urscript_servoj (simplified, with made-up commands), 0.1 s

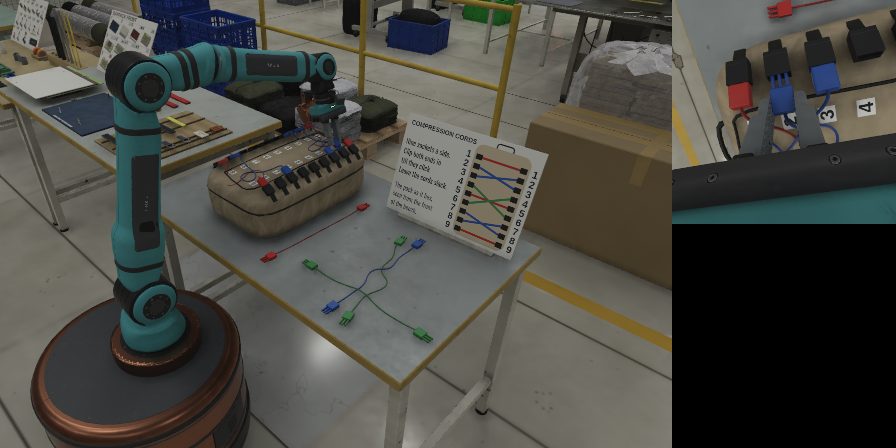R joints -18 6 97 -17 76 -90, 708 147 188, 11 -26 -96, -92 -39 0, 22. Camera 107 -1217 884, 34 76 -56, 91 -41 0
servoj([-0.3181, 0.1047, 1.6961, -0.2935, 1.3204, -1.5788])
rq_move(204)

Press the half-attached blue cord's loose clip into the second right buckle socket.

servoj([-0.3008, 0.1086, 1.7049, -0.2953, 1.3038, -1.5911])
rq_move(255)
